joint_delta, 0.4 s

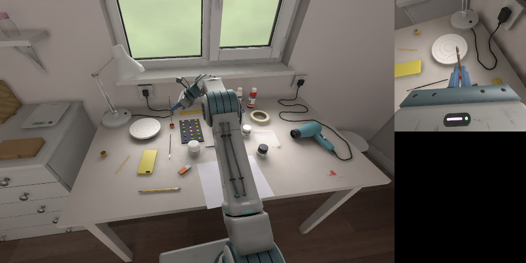R joints 1 56 -5 56 55 66 82, 784 111 884, 22 69 -69, 95 -31 0, 5. Torso joints 403. Base. Head -11 42. Camera 5 134 1421, 72 -14 -67, -20 -98 0

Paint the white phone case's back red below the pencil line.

R500503501500500498498495 B500500500
